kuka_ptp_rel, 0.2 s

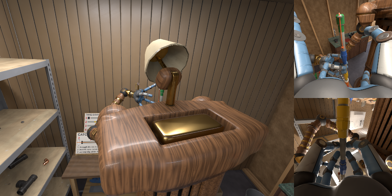R joints 70 29 -60 116 132 -102 -98, 442 -168 517, -40 92 1, -65 -29 71, 30, tips 0 -25 178, 25 0 178, 0 24 178, -25 -1 178. L joints 21 58 -54 99 140 -82 76, 487 -119 680, -72 -70 -1, -54 54 65, 175, tips 0 95 179, 146 0 158, 0 -100 179, -141 0 162. Torso joints 552. Base. Camera -453 298 1127, 86 -33 -39, -33 -94 5

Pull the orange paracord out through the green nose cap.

R: GRIP(14.9)
L: PTP_REL {A1 -1.09, A2 4.70, A3 1.08, A4 -1.52, A5 -0.64, A6 -2.92, A7 -2.06}
L: GRIP(162.8)
L: SET_thumb({thumb_x 0.0, thumb_y -3.2, thumb_z 0.4})
L: SET_middle({middle_x 0.0, middle_y 7.4, middle_z 0.2})
